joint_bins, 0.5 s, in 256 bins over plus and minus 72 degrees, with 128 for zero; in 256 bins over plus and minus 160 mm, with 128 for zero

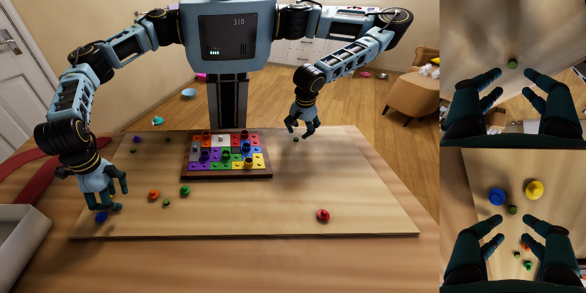R joints 76 44 -81 64 -96 85 18, 575 -325 67, -1 5 -100, -100 -1 1, 31, tips 19 -24 132, 19 23 132, -19 23 131, -19 -23 131. L joints 91 70 -112 135 -99 88 -67, 291 260 57, -18 16 -97, -69 -73 0, 35, tips 19 25 131, 19 -26 132, -19 -25 131, -19 25 131. Torso joints 676. Base. Camera 881 -23 522, -74 -3 -67, 0 100 -4

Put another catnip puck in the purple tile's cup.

127 128 128 128 127 127 127 71 128 128 128 128 128 128 128 128 128 128 128 128 128 128 128 128 128 128 128 78 128 128 128 128 128 128 128 128 128 128 128 128 128 128 128 128
